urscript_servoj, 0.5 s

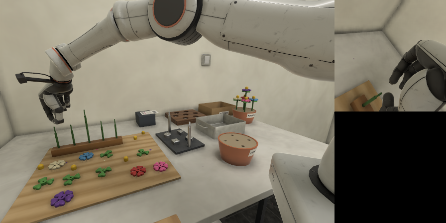R joints 5 64 40 -23 39 8, 960 -79 152, 9 -3 -100, 96 -26 9, 9, tips 24 45 154, 25 89 157, 9 61 106, -14 57 94, -30 55 85. Torso joints 582. Base. Camera 290 298 365, 37 -89 -27, -92 -38 -1
servoj([0.0791, 1.1255, 0.7062, -0.4020, 0.6820, 0.1478])
rq_move(238)
set_thumb([0.024, 0.045, 0.154])
set_index([0.025, 0.089, 0.157])
set_middle([0.009, 0.061, 0.106])
set_ring([-0.014, 0.057, 0.094])
set_little([-0.030, 0.055, 0.085])
set_torso([0.582])
set_base([0.000, 0.000, 0.0000])

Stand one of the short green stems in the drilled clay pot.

servoj([0.0735, 1.1996, 0.7161, -0.4182, 0.5919, 0.2221])
set_index([0.024, 0.089, 0.156])
set_ring([-0.014, 0.057, 0.093])
